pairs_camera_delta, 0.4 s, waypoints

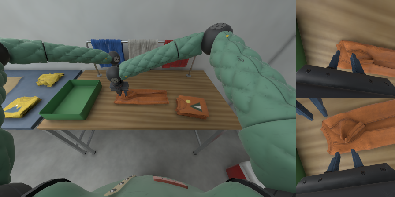R -184 -31 723, 0 48 88, 100 -1 0, 35. L -240 -121 820, 0 78 62, 100 0 0, 34. Base. Head 0 46. Camera 603, 0 -69 -73

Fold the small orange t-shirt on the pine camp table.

R: position x=-56 y=+33 z=+38 rotation rx=+0.4 ry=+0.1 rz=+0.1 | L: position x=+1 y=+25 z=+30 rotation rx=+0.2 ry=+0.1 rz=-0.1 | base forward=+0 left=+0 turn_left=+0.0
